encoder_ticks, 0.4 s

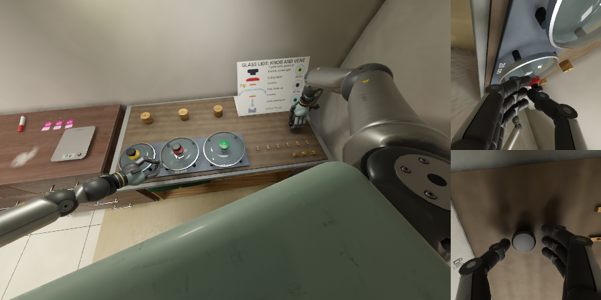R joints 81 53 -127 42 -52 27 -74, 520 -637 41, 0 0 -100, -97 26 0, 54, tips 0 -36 145, 23 35 147, 0 35 147, -23 35 146. L joints 72 65 -117 112 0 1 -59, 499 145 117, 41 -70 -58, 89 18 41, 0, tips 0 11 142, 23 0 145, 0 -4 146, -23 -1 145. Torso joints 822. Base. Camera 115 -27 735, 47 -20 -86, -38 -92 0
2964,2650,599,2528,1458,2356,1205,54,0,-36,145,23,35,147,0,35,147,-23,35,146,2865,2785,718,3327,2044,2057,1374,0,0,11,142,23,0,145,0,-4,146,-23,-1,145,822,0,0,2048

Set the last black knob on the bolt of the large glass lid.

2954,2642,599,2516,1465,2360,1208,54,0,-36,145,23,35,147,0,36,147,-23,35,146,2865,2785,718,3327,2044,2057,1374,0,0,2,139,23,3,144,0,2,144,-23,4,143,822,0,0,2048
